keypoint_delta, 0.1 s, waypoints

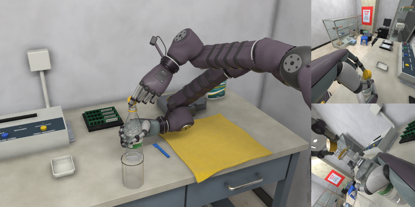R -96 571 835, -44 0 -90, -90 0 44, 6, tips 16 21 142, 20 47 137, 5 37 134, -12 44 134, -28 60 121. L -69 450 878, -53 82 20, 35 0 94, 13, tips 19 -21 139, 15 -62 140, 7 -38 65, -9 -37 57, -23 -36 51. Camera 682, 0 46 89, 100 0 0

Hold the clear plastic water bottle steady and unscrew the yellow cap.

R500500499492500503504499498t499514499i499489496m500500500r500500500l500499500 L496496495497500489506500514t499491498i501509497m500500500r500500500l500500500
